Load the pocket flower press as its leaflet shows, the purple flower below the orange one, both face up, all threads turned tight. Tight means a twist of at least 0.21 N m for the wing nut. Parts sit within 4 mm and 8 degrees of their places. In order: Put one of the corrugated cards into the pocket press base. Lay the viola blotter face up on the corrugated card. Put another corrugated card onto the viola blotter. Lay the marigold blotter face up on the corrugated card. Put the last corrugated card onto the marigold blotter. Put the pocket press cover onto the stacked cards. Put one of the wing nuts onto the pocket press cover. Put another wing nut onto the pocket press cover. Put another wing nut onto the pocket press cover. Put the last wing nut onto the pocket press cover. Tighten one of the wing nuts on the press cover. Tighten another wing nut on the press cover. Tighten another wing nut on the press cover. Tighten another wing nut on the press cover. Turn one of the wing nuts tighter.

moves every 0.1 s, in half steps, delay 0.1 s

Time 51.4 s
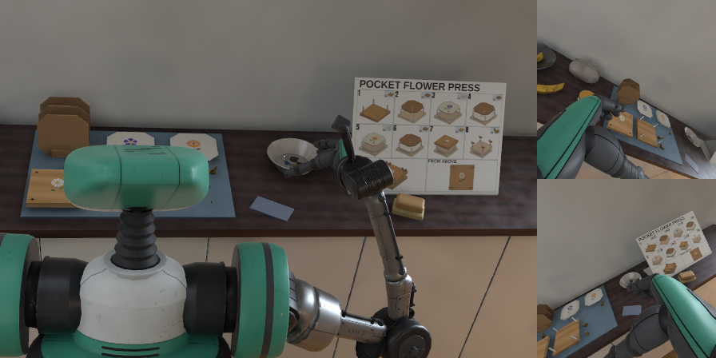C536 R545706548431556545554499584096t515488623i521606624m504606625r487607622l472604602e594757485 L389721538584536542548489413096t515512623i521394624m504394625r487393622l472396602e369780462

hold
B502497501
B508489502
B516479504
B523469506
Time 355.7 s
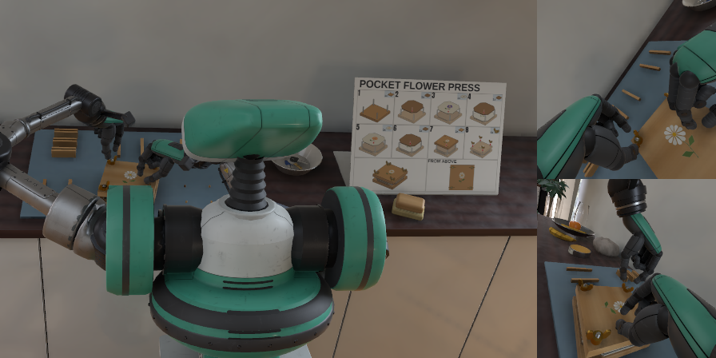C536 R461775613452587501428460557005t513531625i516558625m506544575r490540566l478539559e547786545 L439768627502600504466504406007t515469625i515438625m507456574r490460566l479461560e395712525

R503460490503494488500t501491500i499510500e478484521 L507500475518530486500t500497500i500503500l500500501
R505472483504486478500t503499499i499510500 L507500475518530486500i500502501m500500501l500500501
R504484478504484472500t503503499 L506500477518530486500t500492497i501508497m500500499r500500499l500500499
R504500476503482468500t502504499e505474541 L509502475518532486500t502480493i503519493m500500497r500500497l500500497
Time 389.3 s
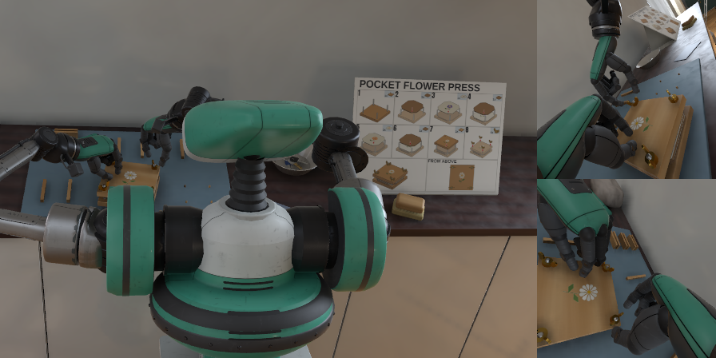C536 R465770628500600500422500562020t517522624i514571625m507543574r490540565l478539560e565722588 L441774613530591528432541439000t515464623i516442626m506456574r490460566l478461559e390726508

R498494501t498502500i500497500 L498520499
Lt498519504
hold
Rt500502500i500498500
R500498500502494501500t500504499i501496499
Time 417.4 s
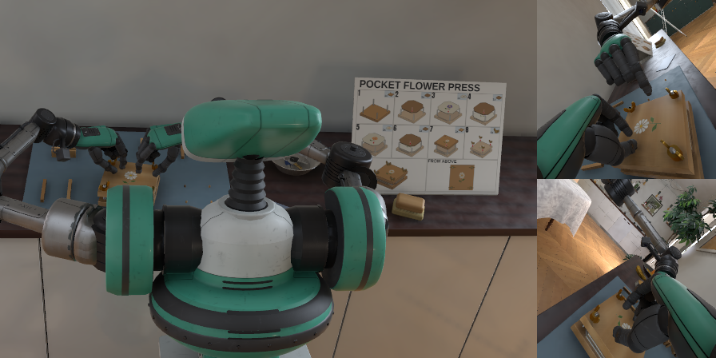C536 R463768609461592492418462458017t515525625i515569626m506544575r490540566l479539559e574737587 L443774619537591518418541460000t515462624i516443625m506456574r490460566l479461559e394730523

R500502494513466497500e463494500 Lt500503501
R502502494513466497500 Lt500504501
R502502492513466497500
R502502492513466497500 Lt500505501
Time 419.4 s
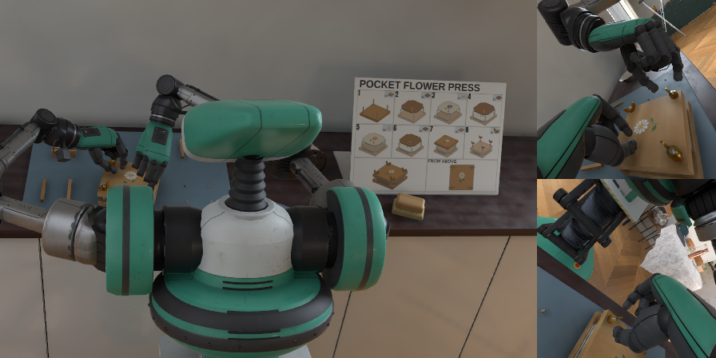C536 R465770602475597498504499400017t515525625i515569626m506544575r490540566l479539559e539725580 L443774619537591518418541460000t515463624i516443625m506456574r490460566l479461559e394730523

hold
L498512499
L498516499
L501518498
L501518498t499511503
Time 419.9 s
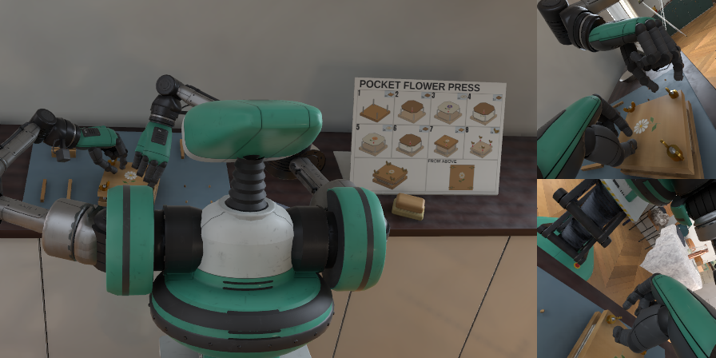C536 R465770601475597498504499400017t515525625i515569626m506544575r490540566l479539559e539725580 L443774619537591518418541460000t516463624i516443625m506456574r490460566l479461559e394730523

Lt499512503
L500520500t499513503
Lt499514503
Lt499515503
hold
Lt499516503
Rt500501500i500499500 Lt499517503
R501496504
R502494507502500499500 Lt498518504
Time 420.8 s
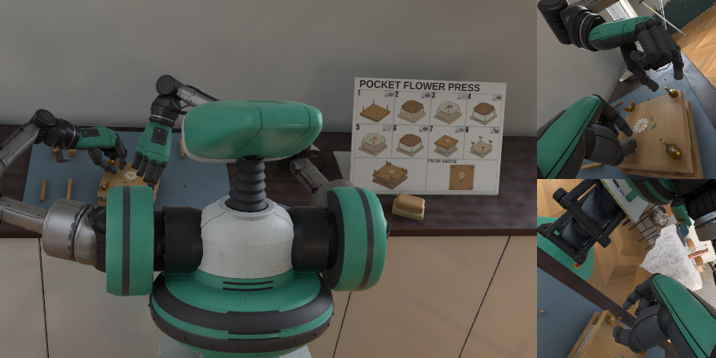C536 R465770601475597498504499400017t515525625i515569626m506544575r490540566l479539559e539725580 L443775619537591518418541460000t516461623i516443625m506456574r490460566l479461559e394730523

hold
R499498502 Lt498519504
R499500502 Lt498519503
hold
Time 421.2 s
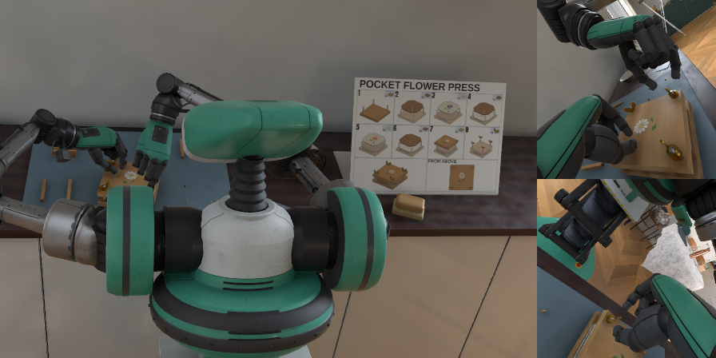C536 R466769602476597500504501400016t515526624i515568626m506544575r490540566l479539559e539724580 L443774619537591518418541460000t515462625i516443625m506456574r490460566l479461559e394730523

R499504504t500503500i500496500 Lt498520502
R497518503t500504499i500496499r500500499
R496530501t501513497i502487497m500500498r500500498l500501499 L501520498t498520502
R496532501t500501500i500499500m500500499r499500500l500501500 Lt498520503
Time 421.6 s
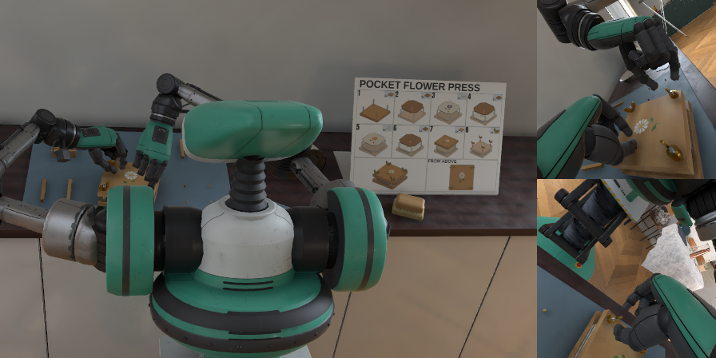C536 R466770602476597499504500400012t515528624i515565625m506544575r490540566l479539559e539725580 L443774619537591518418541460000t515463624i516443625m506456574r490460566l479461559e394730523

R496528501500502500500t500505499i500495499m500500499r500500499l500500499 L500520500t498520503
R498518501500514500500t499496501i499503501m500500501r500500501l500500501 Lt499520503
R499506502500528500500t500501501i500498501e546500521 Lt499520503
R502502501500534500500t500501500i500499500
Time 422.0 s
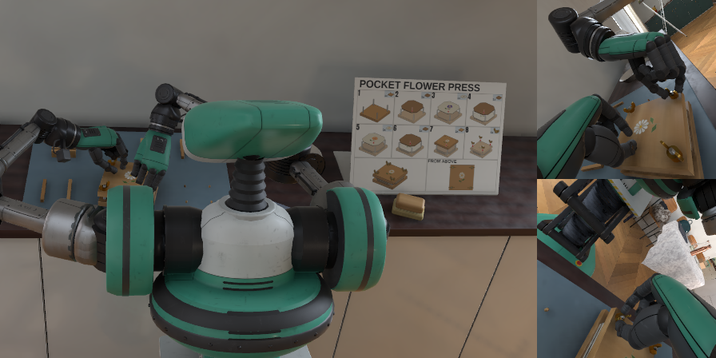C536 R465776602476597501500501400004t515533623i516560624m506544573r490540565l478539559e541728581 L443774619537591518418541460000t515464624i516443625m506456574r490460566l479461559e394730523

R500502500500536500500t501506499i501494498m500500498r500500498l501500499
R500502500498536499500t500509498i501491497m500500497r500500497l501500498
R500500500498536501500t501510497i501491497m500500497r500500497l501500497
R500500500499536502500t502511497i501490497m500500497r500500497
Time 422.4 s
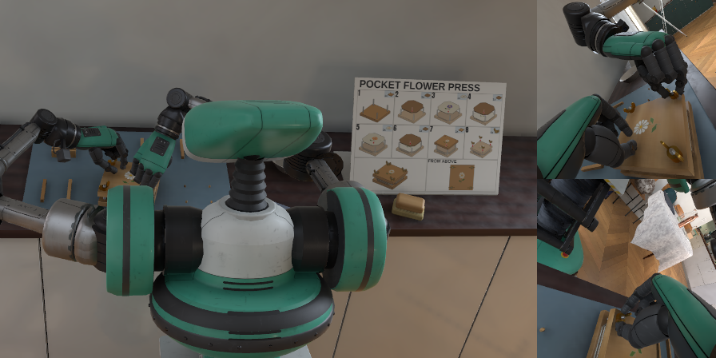C536 R465776602477597507474501403003t514534624i516559625m506544572r490540564l479539558e552728585 L443774619537591518418541460000t515464624i516443625m506456574r490460566l479461559e394730523

R500502500500536500500t504512497i502490497m500500497r500501498l500500498e545492510
R500502500500536500500t504512496i502489496r500501498l500501498
R500502500500536500500t504514496i502488496m500500498r500501498
R500502500500536500500t504515495i502487495m500500498l500501498
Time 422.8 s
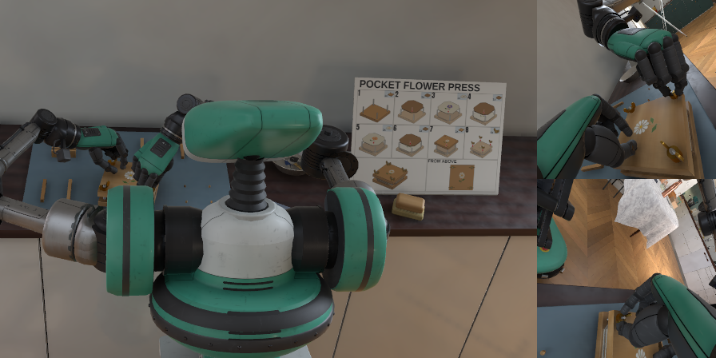C536 R465776601479597513449500414002t514535624i516558625m507544569r490541561l479540556e561727587 L443774619537591518418541460000t515464624i516443625m506456574r490460566l479461559e394730523

R498504501500536500500t504516495i502487496m500500498r500501498
R498504501500534500500m500500498
R499506502501534498500t504515495i502488496m500500498r500501498l500500499e522478502 Lt499519504
R499508502501536498500t505517494i502487495l500500498
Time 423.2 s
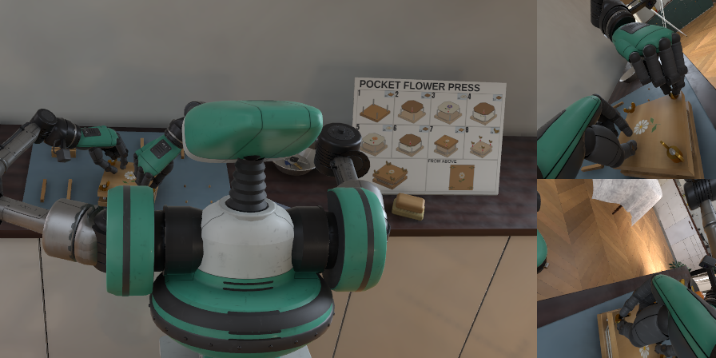C536 R465775601482597518429500430000t512536624i517554624m507544566r490542559l478541554e568726588 L443774619537591518418541460000t515464624i516443625m506456574r490460566l479461559e394730523

R499508502501534498500t506515495i501490496m500501498r499501498l500501498
R499508504500522500500t506514496m500501498
Rt507511497i501493497r500501498 L498524499t500519502
Rt508510497i501494498m500500499
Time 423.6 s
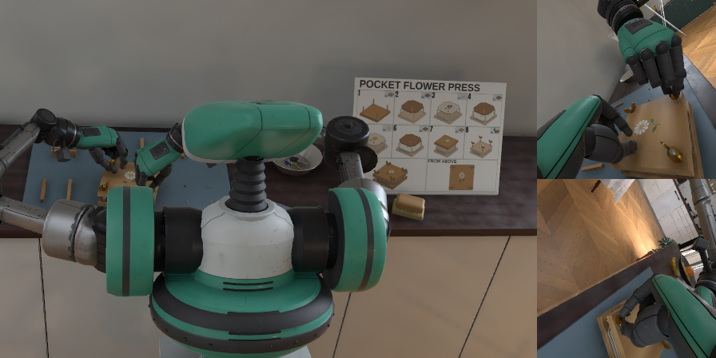C536 R465775601486597521415499447000t508536623i517553624m507545564r490543557l478542552e571721588 L443774619537591518418541460000t515464625i516443625m506456574r490460566l479461559e394730523

Rt508509498i501495499
R501508504501504498500t507508498i500496499 L498522499
R501508504501516498500t507507499i500497499
R499508504501530498500t507506499i499498499
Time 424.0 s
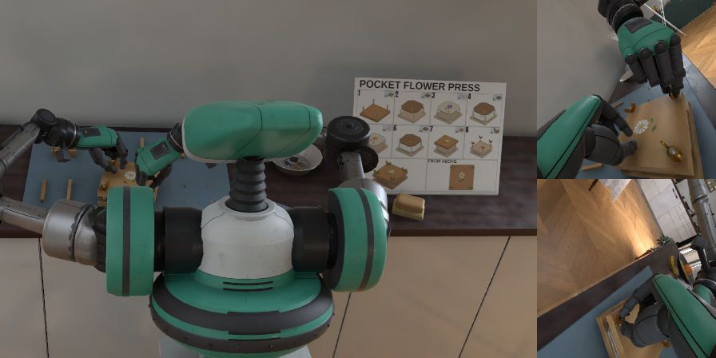C536 R465775601486597521415499448000t508536623i517553624m507545563r490543556l478542551e572721588 L443774619537591518418541460000t515463624i516443625m506456574r490460566l479461559e394730523

R498508506501536496500t508505499i500499500m500500501r500499501e499458496 Lt500520502
R498508506501536498500m500499502r500499502l501499501e498452493
R498508508501538498500t510505500i499500500l501499502
R500510508501538498500t510505500m500499502r500499502
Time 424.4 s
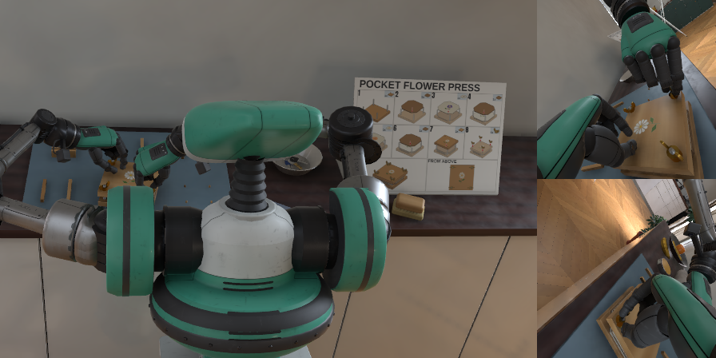C536 R464775600492597523405499468000t505534623i518553624m507545564r490542557l478541552e572714587 L443774619537591518418541460000t515464623i516443625m506456574r490460566l479461559e394730523

R500510506502538499500t510504500i499501500m500500502 L498522499
R500508508502536499500m500500502r500500502l500500501 Lt500519504
R500508508501524498500 Lt500519504
Rt510505500i500499500 Lt500519504
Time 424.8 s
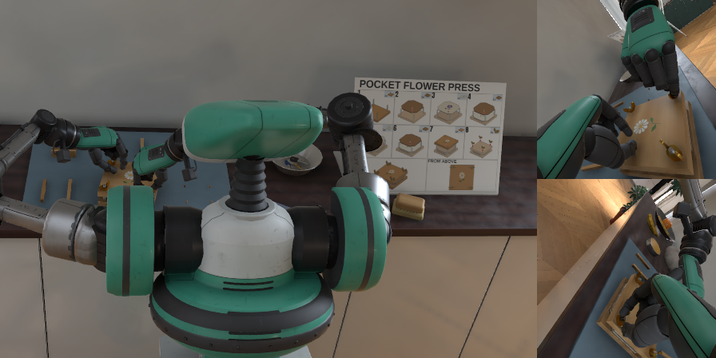C536 R464775600498597525400499496000t506535623i517554624m507544567r490542560l479541554e569704585 L443774619537591518418541460000t515463623i516443625m506456574r490460566l479461559e394730523

Rt510507499i500497500m500500499r500500499
Rm500500498r499500498l500500499
R502510507501504498500t509506499i499498499
R500510508501516498500t509504500i499500500e488478492
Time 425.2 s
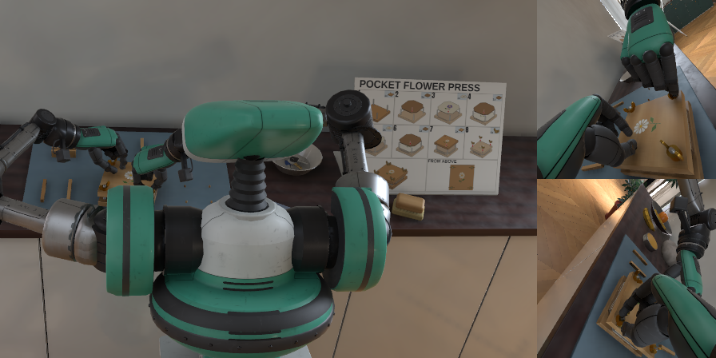C536 R464775600498597525400499498000t506536623i517554624m507544566r490542559l478541554e569704585 L443774619537591518418541460000t515463624i516443625m506456574r490460566l479461559e394730523

R500510508501530496500t510503500i499501500m500500501r500500501l501500501e477466487
R500510508503536497500t510502500m500500502r500500502
R500510508503538497500i499502500m500500503r500499502l501499502
R502510509501538498500m500500503r500499502
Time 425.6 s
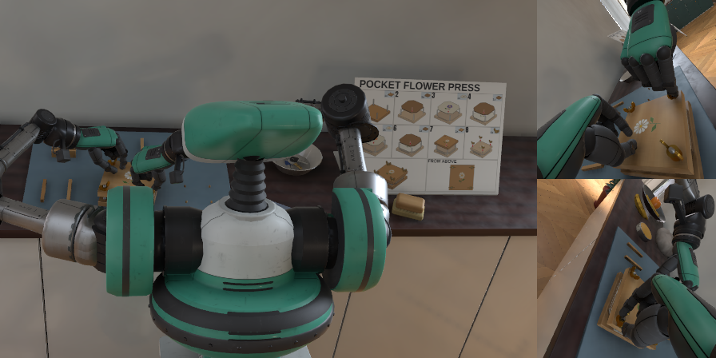C536 R464775600503597525401499514000t505535623i517554624m507544566r490542559l479541554e566698583 L443774619537591518418541460000t515463624i516443625m506456574r490460566l479461559e394731523

R502508509501538498500t510506500i500498500
R500508508501538498500t510509498i500494498m500500499r500501499l500501499
R500510508501536496500t510513497i500490497m500500497r500501497l500501498
R502510509501524496500t511511498i500493498
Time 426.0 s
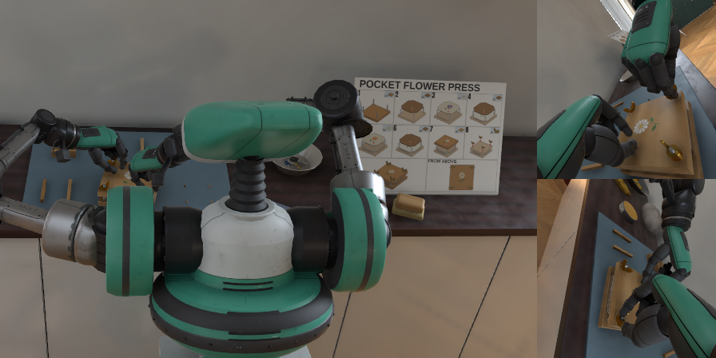C536 R464775600509597522408499539000t505536623i518554624m507544569r490541561l479540555e561696581 L443774619537591518418541460000t515463624i516443625m506456574r490460566l479461559e394731523

Rt510509498i500494498m500500497r500501497l500501498
Rt511507499i501496499m500500497l500501498
Rt511505499i500498499m500501498
Rt510503500i499500500l501500500
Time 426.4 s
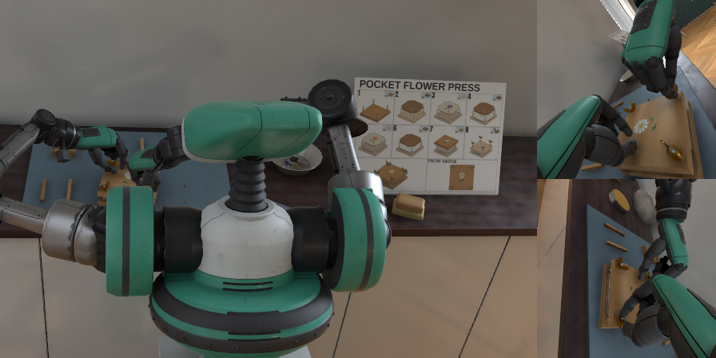C536 R463775600511597522412499548000t505537623i517554624m507544565r490543557l478541552e559696581 L443774619537591518418541460000t515463624i516443625m506456574r490460566l479461559e394730523

R506510510501488498500t510502500i499501500m500500502r500499502l501499502e506496500
R509508511501474498500e522500504
R509508511501468498500t510500501i499503501l501499502e525506507
R508508510501466498500t508498501i498505501m500500502r500500504l501498503
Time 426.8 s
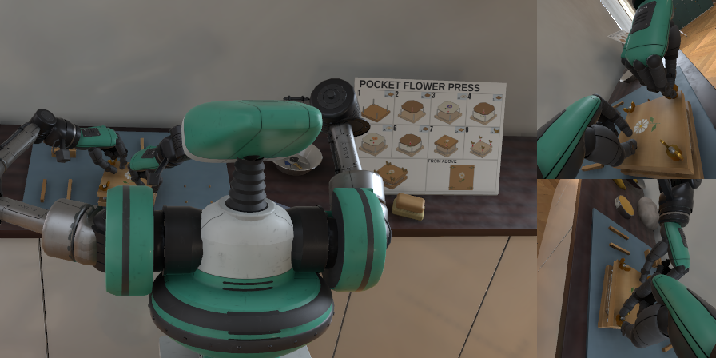C536 R464775601508597523407499536000t508536623i517555624m507544566r490542559l479541553e562696581 L443774619537591518418541460000t515463624i516443625m506456574r490460566l479461559e394731523

R506508510501466498500t507491501i498511501m499499508r500499504l500499506 Lt500520503
R504504509501468498500t505496501i498507501 Lt499520503
R502496509501480498500t504492500i498513501r500500502
R500484506t501494500i498510500m500500502r500500502
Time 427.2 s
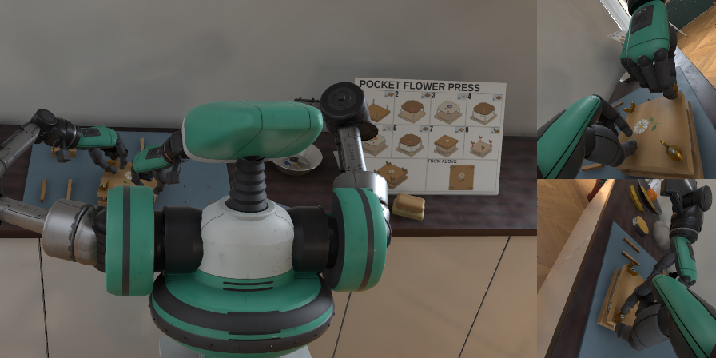C536 R465775601504597525401500515008t514530624i516562625m506543573r490541563l479539559e566698583 L443774619537591518418541460000t515464624i516443625m506456574r490460566l479461559e394730523

R499474504t500496500i499509500r500500502
R498472501i500501500 L501522498
R497482503i500498500r500499501
Ri500497500
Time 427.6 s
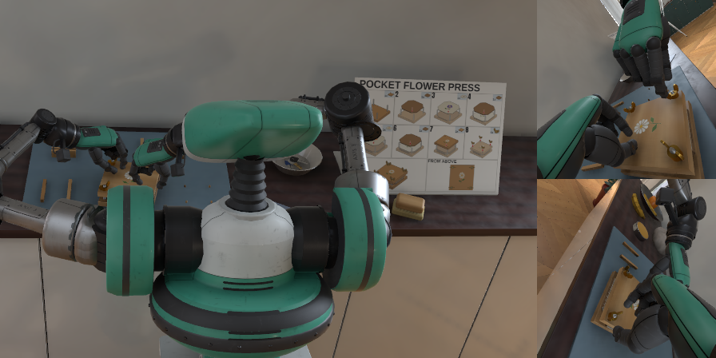C536 R465770602503597525401500512018t515525624i515572625m506543574r490541565l478539560e568697583 L443774619537591518418541460000t516464624i516443625m506456574r490460566l479461559e394730523

Rr500500501
R499502502
R499502502500498500500t500501500i500498500
R499496502496496501500t500503500i501497500e504502501
R501492504492494500500t500508498i501492498m500500498r500500498l500500498e510506503 Lt498519503
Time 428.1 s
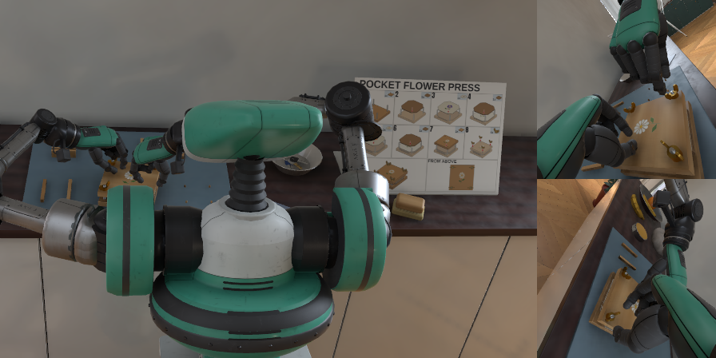C536 R465769602503597525401500511017t515525624i515570625m506543574r490540566l479539560e568697583 L443774619537591518418541460000t515464624i516443625m506456574r490460566l479461559e394730523

R501496504485488500500t500501500i500499500m500501500r500499500l501500500e512522509
R499504504479484501500t499497501r500500501
R496506505475482499500m500500501r500500501l500500501
R496504505475482499500t500498500
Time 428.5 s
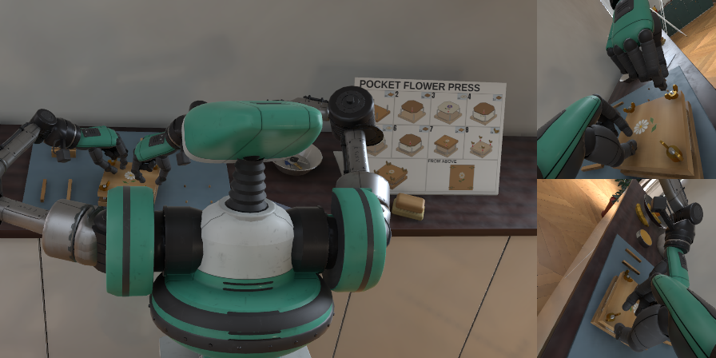C536 R465768602501599513400501502014t515527624i515567625m506544574r490540566l479539559e570705585 L443774619537591518418541460000t515464624i516443625m506456574r490460566l479461559e394731523

R499504504481486501500 Lt499518503
R499504502487490501500
hold
R498504501496498499500
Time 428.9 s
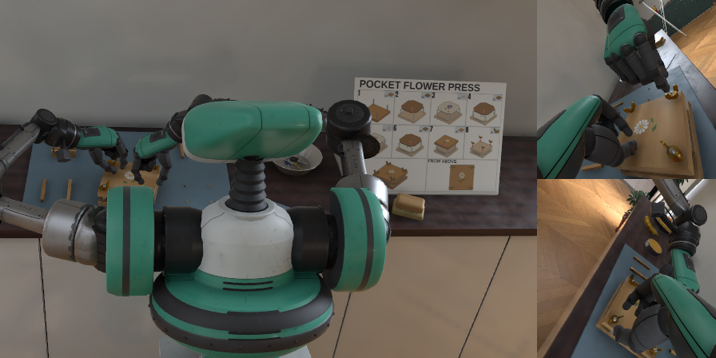C536 R465769601500600502400500493015t515526624i515568625m506543574r490540566l479539560e570711587 L443774619537591518418541460000t515464624i516443625m506456574r490460566l479461559e394731523

R498502501498500499500
hold
R499504504t500502500i500498500
R496516505500498500500t500504500i500496500
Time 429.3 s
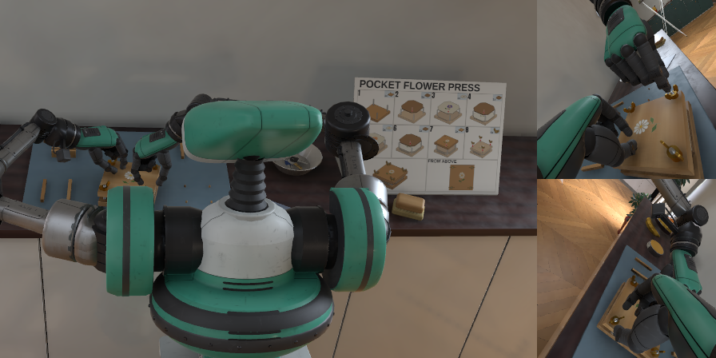C536 R465769601500600500400500492015t515526624i515568625m506543574r490540566l479539560e570712587 L443774619537591518418541460000t515464624i516443625m506456574r490460566l479461559e394731523

R495528505t500501500i500499500
R495532505500498500500t501507498i501493498m500500499r500500499l500500499
R497528503500500500500t500501500i500498500m500501500r499500500l501500500
R499518502500514500500t500502501i500498501r499500500e501488498
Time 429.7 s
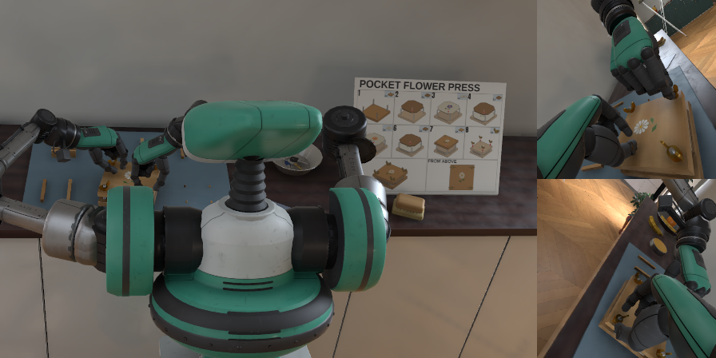C536 R464774602500600501400500491007t516531623i516562624m506543574r490540566l478539559e569715587 L443774619537591518418541460000t515464624i516443625m506456574r490460566l479461559e394731523

R499508502500528500500t499501501i499499501m500500501r500500501e504466495
R499500502500534500500t500503500i500496500e500456492 Lt498517503
R499502502500536500500i500497500
R499500502500536500500t501509498i502491497m500500499r500500498l500500499
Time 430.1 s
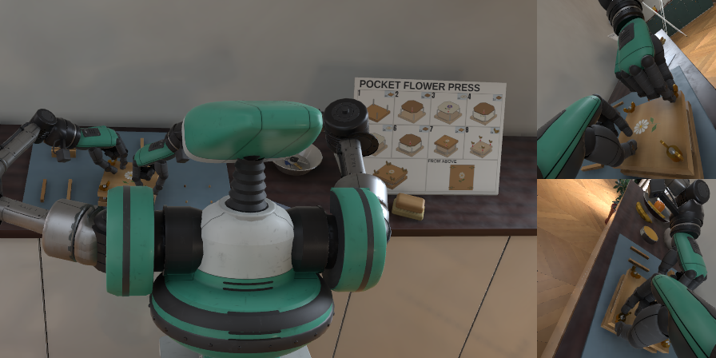C536 R464776602500600500401500511005t515532624i516561626m506544574r490540567l479539560e569710586 L443774619537591518418541460000t515464624i516443625m506456574r490460566l479461559e394731523

R499502502500536500500t502516495i503485494m500500497r500500497l500500497
R498502501500536500500t502515495i502485494r500500497e487466488
R498502501501536498500t503511496i501489496m500500497r500500497l501500497e488476491
R498502501501536498500t505513496i501487496m500500497r500500497
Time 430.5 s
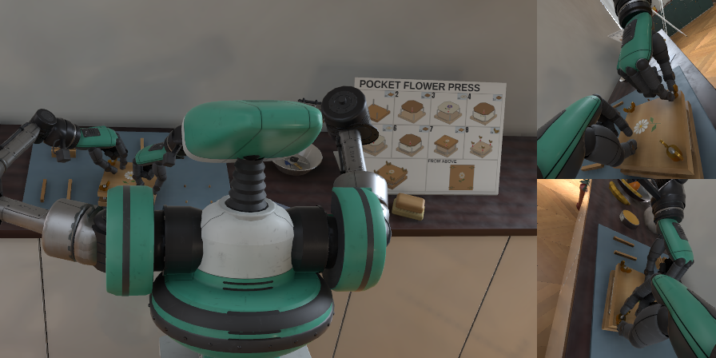C536 R464776602500600500407500536002t512535624i516558625m506544572r490540563l479539557e567701584 L443774619537591518418541460000t515463624i516443625m506456574r490460566l479461559e394730523

R498502501500536500500t506515495i502485495m500500497r500500497l501501498e487488494
R499502504500536500500t506518494i503483493m500500497r500500497l500500498e490500499
R499502502500536500500t507519493i503483492m500500497l500500498
R498502501500536500500t506519494i502483493m500500497r500501497l500500498
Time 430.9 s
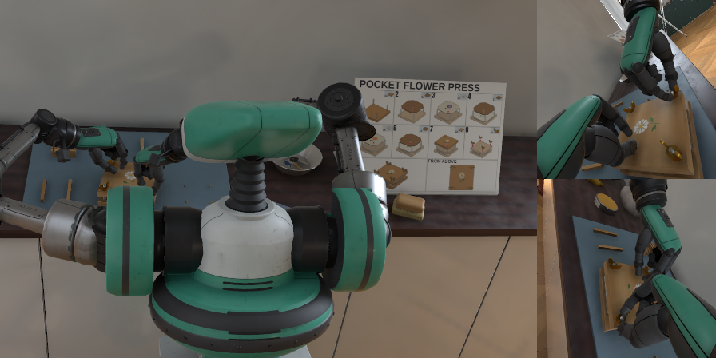C536 R464775602500600501420500559001t512535623i517557625m506544568r490540560l479540554e564699583 L443774619537591518418541460000t515463624i516443625m506456574r490460566l479461559e394731523

R498502501500534500500t506513496i500489496m500500497l500501498
R499502502501522498500t506507499i500495499m500501498l500501499
Rt507506499i501496499m500500501r500501501l500501501
R499502504m500500502r500501502l500500502
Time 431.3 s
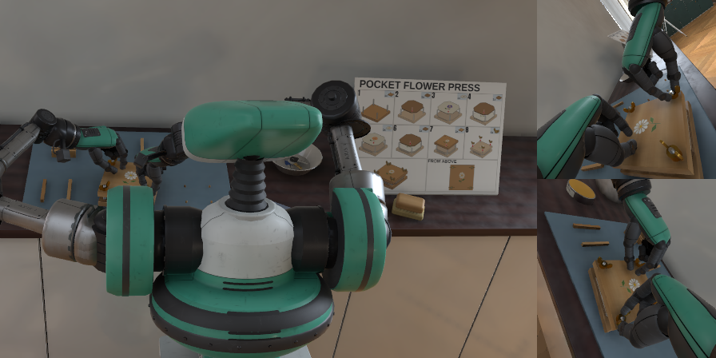C536 R464775602500600501433499574003t512534624i516558625m507544565r490541558l478541552e561697581 L443774619537591518418541460000t515463624i516443625m506456574r490460566l479461559e394730523

Rt507508498i501494498m500499503
R498502501498504499500t506508498r500500502
R498502501498516499500m500500501
R498502501500528500500
